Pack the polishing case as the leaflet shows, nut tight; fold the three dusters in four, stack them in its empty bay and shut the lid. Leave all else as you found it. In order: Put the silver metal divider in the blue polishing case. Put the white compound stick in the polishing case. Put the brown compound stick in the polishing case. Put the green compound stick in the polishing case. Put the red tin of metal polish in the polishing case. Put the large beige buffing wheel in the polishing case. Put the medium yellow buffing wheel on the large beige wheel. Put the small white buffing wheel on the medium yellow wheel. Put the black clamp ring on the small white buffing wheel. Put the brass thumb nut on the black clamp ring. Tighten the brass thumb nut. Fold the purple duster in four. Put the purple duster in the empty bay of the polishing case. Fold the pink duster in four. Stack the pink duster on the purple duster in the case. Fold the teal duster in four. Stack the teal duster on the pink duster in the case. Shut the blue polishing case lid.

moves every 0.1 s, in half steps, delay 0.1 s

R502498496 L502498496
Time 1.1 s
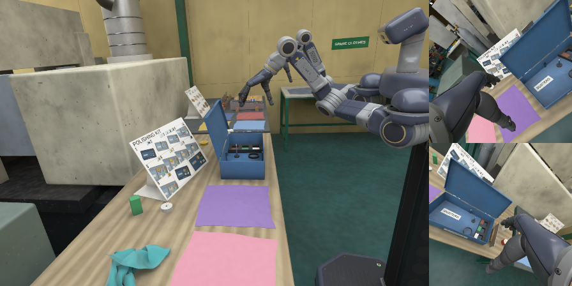C520 R582542587500600500405500530096t515488623i521606624m504606625r487607622l472604602e647554596 L537551500500600500595500470096t515512623i521394624m504394625r487393622l472396602e612556495

R502492496 L502494496
R502478496e498482500 L502480496e498482500
R500462496e500466500 L502462496e498464500
R502452496e500456500 L502452496e498454500
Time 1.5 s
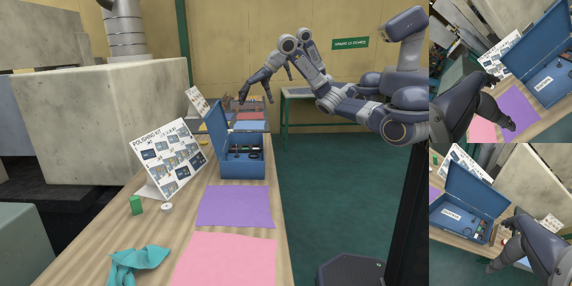C520 R582538587500600500405500530096t515488623i521606624m504606625r487607622l472604602e647552596 L537547500500600500595500470096t515512623i521394624m504394625r487393622l472396602e612554495

R502450496e498454500 L502450496e498452498
R502452498e498456500 L500452498e498454498
R500462498e500464500 L500464498e500464500
R500478498e502480502 L502480496e500478502
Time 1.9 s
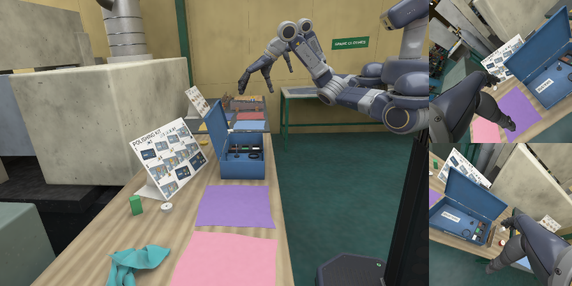C520 R582528587500600500405500530096t515488623i521606624m504606625r487607622l472604602e647542596 L537537500500600500595500470096t515512623i521394624m504394625r487393622l472396602e612543495

hold
hold
hold
R502496496
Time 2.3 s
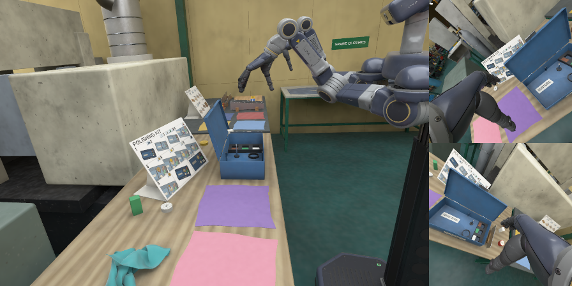C520 R582527587500600500405500530096t515488623i521606624m504606625r487607622l472604602e647539596 L537536500500600500595500470096t515512623i521394624m504394625r487393622l472396602e612541495

hold
Le486510495
R502498496 Le476520492
L500498498e465528488
L500498498e469526488
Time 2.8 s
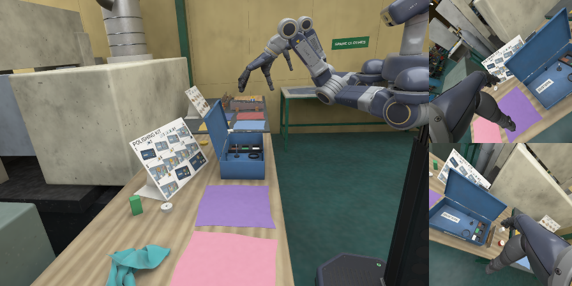C520 R582527587500600500405500530096t515488623i521606624m504606625r487607622l472604602e647539596 L537536500500600500595500470096t515512623i521394624m504394625r487393622l472396602e610543495

Le482512493
hold
hold
B502498500
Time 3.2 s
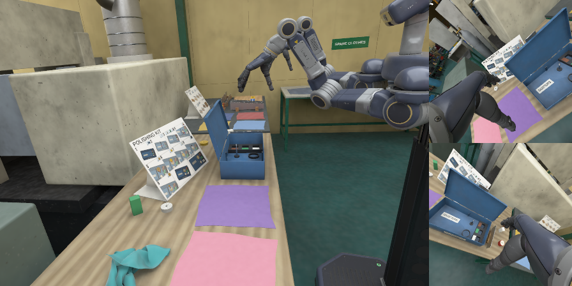C520 R582527587500600500405500530096t515488623i521606624m504606625r487607622l472604602e647539596 L537536500500600500595500470096t515512623i521394624m504394625r487393622l472396602e606546493

B506493502
B513485504
B521477506
B527470508
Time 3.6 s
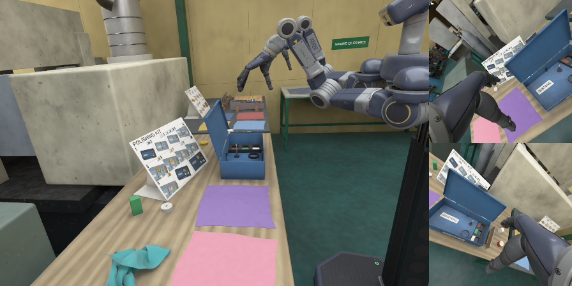C520 R581526589500600500404500529096t515488623i521606624m504606625r487607622l472604602e644539600 L536535502500600500596500471096t515512623i521394624m504394625r487393622l472396602e604546496

B533464510
B537458511
B541454511
B543452512
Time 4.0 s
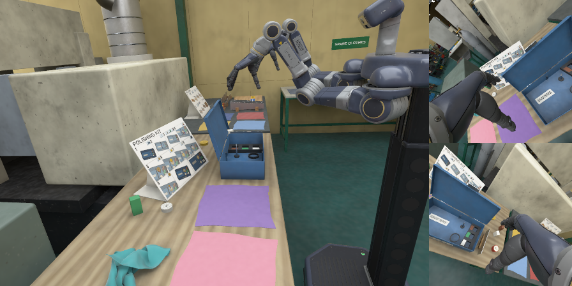C520 R567527606500600500404500527096t515488623i521606624m504606625r487607622l472604602e632539618 L525536518500600500596500473096t515512623i521394624m504394625r487393622l472396602e594546513

B544451513
B544451513
B544452513
B542454512
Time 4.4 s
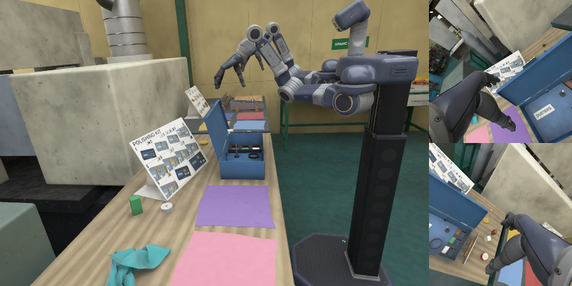C520 R550527629500600500403500523096t515488623i521606624m504606625r487607622l472604602e614539642 L512536539500600500597500477096t515512623i521394624m504394625r487393622l472396602e581546536

B538458511
B533463510
B527469508
B521476506
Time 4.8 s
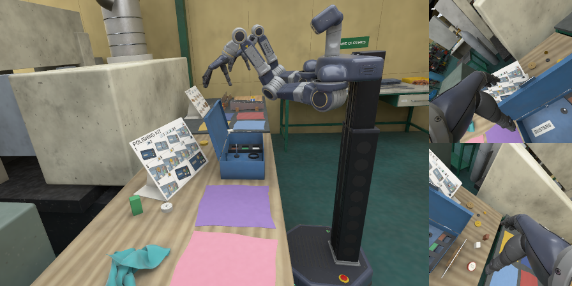C520 R534527648501600499402501520096t515488623i521606624m504606625r487607622l472604602e597539663 L498536556500600500598500481096t515512623i521394624m504394625r487393622l472396602e568546556

B515483504
B508491502
hold
hold
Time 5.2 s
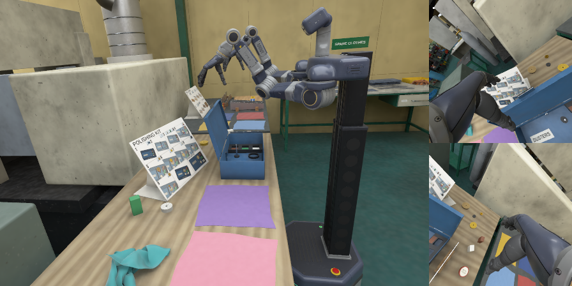C520 R527527655500600500402501518096t515488623i521606624m504606625r487607622l472604602e590539671 L493536563500600500598500482096t515512623i521394624m504394625r487393622l472396602e562546564

hold
hold
hold
hold
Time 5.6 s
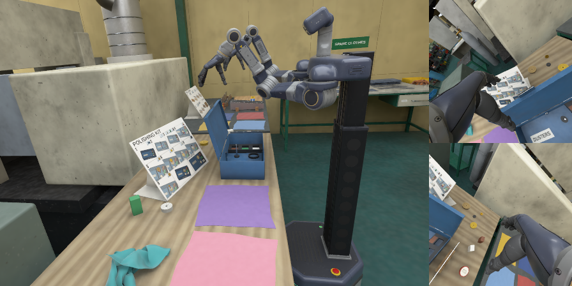C520 R528526654500600500402500518096t515488623i521606624m504606625r487607622l472604602e591539671 L494535562500600500598500482096t515512623i521394624m504394625r487393622l472396602e562546564

hold
hold
hold
hold
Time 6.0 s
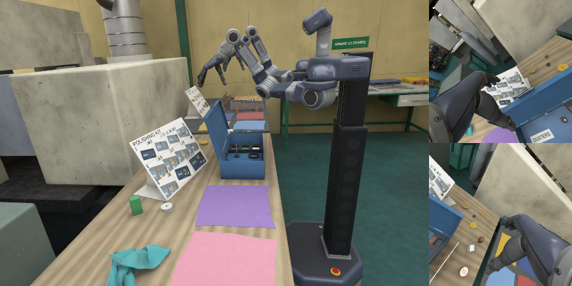C520 R528527655500600500402500518096t515488623i521606624m504606625r487607622l472604602e591539671 L493536563500600500598500482096t515512623i521394624m504394625r487393622l472396602e562546564

hold
L502498502502502500500
L503498508504504500500
L507496514506506500500
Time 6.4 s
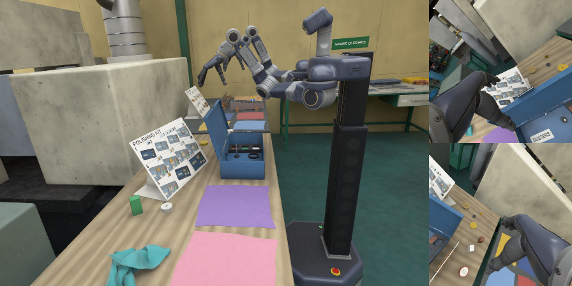C520 R528527655500600500402500518096t515488623i521606624m504606625r487607622l472604602e591539671 L493536563500600500598500481096t515512623i521394624m504394625r487393622l472396602e562546564

L509494521510508499500e496500498
L510492527514510499500e496500498
L512490533516512499500e500498500
L516486539518516499500e500496500
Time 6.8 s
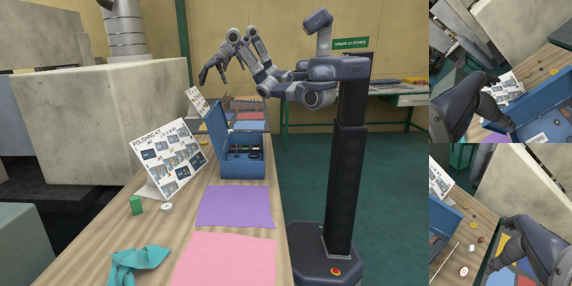C520 R528527655500600500402500518096t515488623i521606624m504606625r487607622l472604602e591539671 L495535569501600507597501476096t515512623i521394624m504394625r487393622l472396602e563545564

L519484543520518499500e500498500
L521478545522518497500e496496498
L525474546526520498500e496496498
L525468544528522498500e498498498
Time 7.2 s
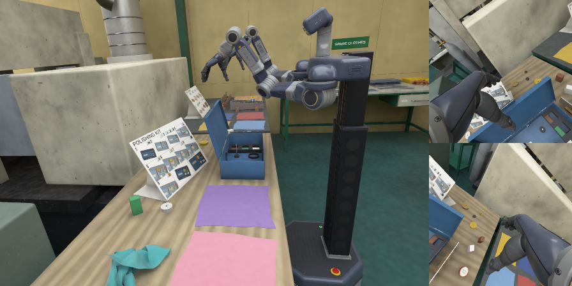C520 R528527655500600500402500518096t515488623i521606624m504606625r487607622l472604602e590539671 L498531579504598521593504464096t515512623i521394624m504394625r487393622l472396602e563545564

L526462540528522500500e494498496
L522454529530518502500e483502489
L511448511530514506500e473506482
L491438483529506514500e458506471
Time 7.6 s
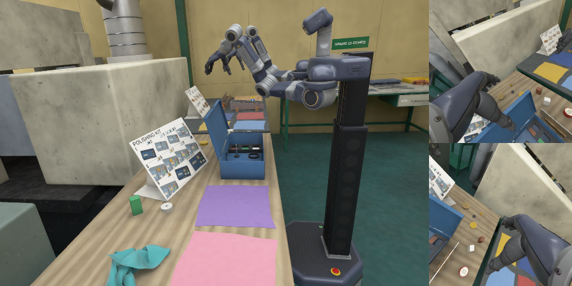C520 R528527655500600500402500518096t515488623i521606624m504606625r487607622l472604602e590539671 L504523589509591540586513451096t515512623i521394624m504394625r487393622l472396602e561544563

L469432450527494522500e437514452
L451434421522484527500e422518433
L442442404514476531500e425520425
L445448396508472533500e429518419
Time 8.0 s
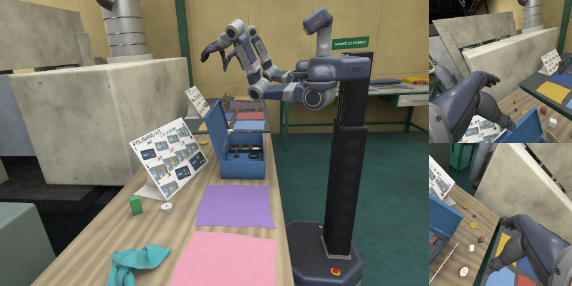C520 R528527655500600500402500518096t515488623i521606624m504606625r487607622l472604602e590539671 L497509581494582556584535458096t515512623i521394624m504394625r487393622l472396602e548546553

L455454397504472534500e436524408
L464458400502474534500e442524402
L474464404498476532500e449520393
L482472411494478530500e457522385
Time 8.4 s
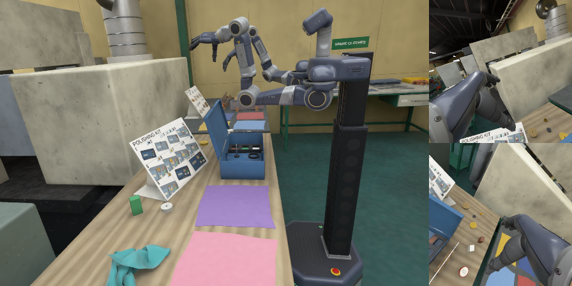C520 R528527655500600500402500518096t515488623i521606624m504606625r487607622l472604602e591539671 L485498559462575554579557476096t515512623i521394624m504394625r487393622l472396602e534550533

L487484417490482527500e468524380
L493490423488484525500e479522382
L498500430487486521500e490518379
L504508436487488519500e502516378
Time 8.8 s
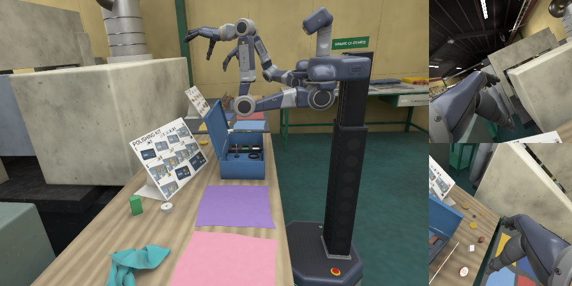C520 R528527655500600500402500518096t515488623i521606624m504606625r487607622l472604602e591539671 L480494541439567542568572483096t515512623i521394624m504394625r487393622l472396602e527554508

L506516440485490515500e512518381
L508524442485492511500e521514385
L510532444486492507500e531510386
R502498498 L511536447486492503500e541502388
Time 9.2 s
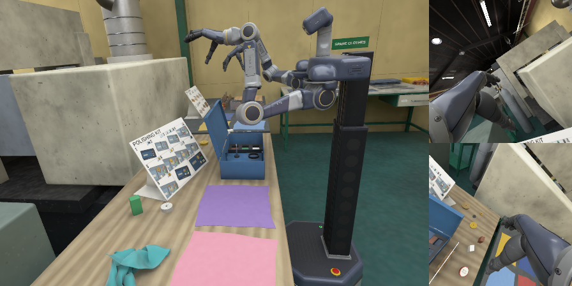C520 R528527655500600500402500518096t515488623i521606624m504606625r487607622l472604602e591539671 L481497528428563529560577480096t515512623i521394624m504394625r487393622l472396602e529558481

L513542449486494499500e549500397
L515548451486494495500e554498405
L515554453486494493500e560500412
L515560453489494491500e565498420
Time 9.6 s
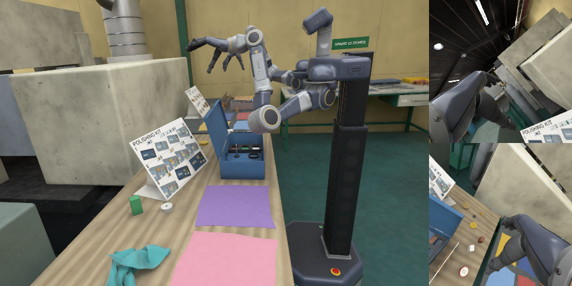C520 R528527654500600500402500518096t515488623i521606624m504606625r487607622l472604602e591539671 L483506516427566517561575474096t515512623i521394624m504394625r487393622l472396602e539558458

L517564455491494487500e567498428
L521566455495494486500e572494434
L523566457495494484500e574496439
L523566457497496484500e573496451
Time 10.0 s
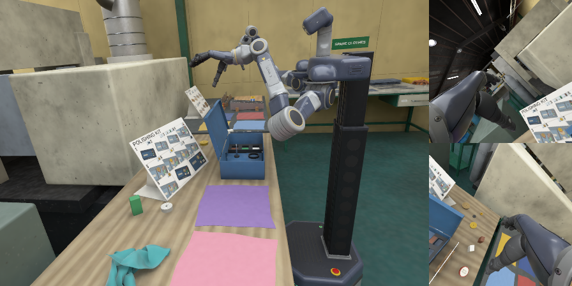C520 R528527654500600500402500518096t515488623i521606624m504606625r487607622l472604602e591539671 L486521506432573509569567473096t515512623i521394624m504394625r487393622l472396602e555558441

L525566461499496482500e569500458
L526564464501494482500e564496468
L526558466501494482500e562494472
L528554470503494484500e558498478
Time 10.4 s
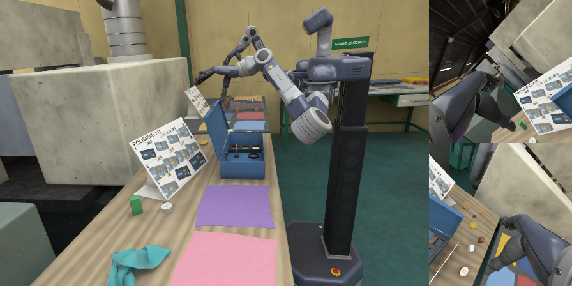C520 R528527654500600500402500518096t515488623i521606624m504606625r487607622l472604602e591539671 L492536497442581506578558475096t515512623i521394624m504394625r487393622l472396602e570557432

L528550472505494486500e553500483
L526544476505494486500e549496485
L523538479503496486500e541496489
L521532485503496488500e535496490
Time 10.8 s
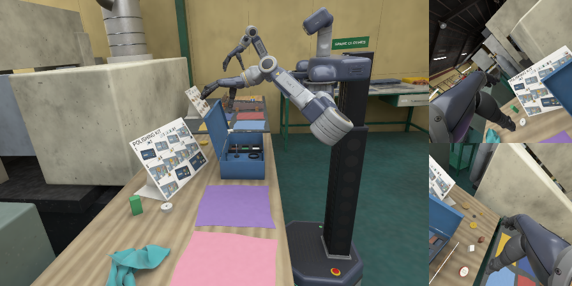C520 R528527654500600500402500518096t515488623i521606624m504606625r487607622l472604602e591539671 L497548491451587506585549480096t515512623i521394624m504394625r487393622l472396602e583557427

L519526487505496492500e530500494
L517520489504498494500e524500498
L512514493502498494500e514500497
L508508495e508498499
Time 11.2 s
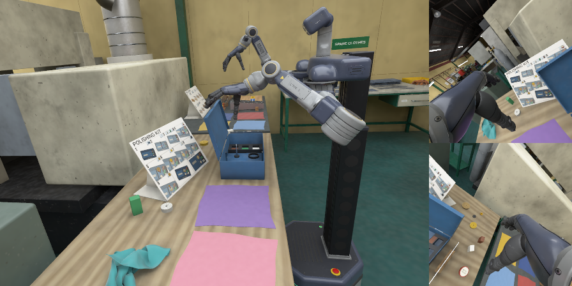C520 R528527654500600500402500518096t515488623i521606624m504606625r487607622l472604602e591539671 L501554488457590507588544484096t515512623i521394624m504394625r487393622l472396602e590557426

Le506496498
hold
hold
hold
